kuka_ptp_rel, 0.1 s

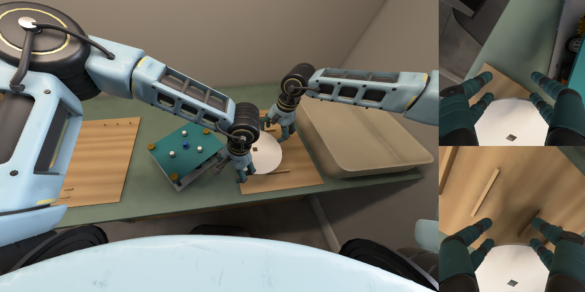R joints 106 43 -115 100 -82 75 8, 489 -192 904, 1 -2 -100, -70 -71 0, 56, tips 19 -36 131, 19 36 131, -19 37 131, -19 -37 131. L joints 112 7 -112 111 -74 65 142, 329 -37 902, -1 1 -100, 70 72 0, 55, tips 19 35 131, 19 -36 131, -19 -37 131, -19 37 131. Torso joints 664. Base. Camera 125 2 1351, 55 2 -84, 4 -100 0

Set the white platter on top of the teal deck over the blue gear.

R: PTP_REL {A1 0.34, A2 -3.42, A3 0.29, A4 -1.51, A5 1.26, A6 -0.05, A7 1.59}
R: GRIP(55.7)
L: PTP_REL {A1 1.16, A2 4.23, A3 -0.71, A4 3.04, A5 -0.23, A6 0.32, A7 -1.36}
L: GRIP(55.3)
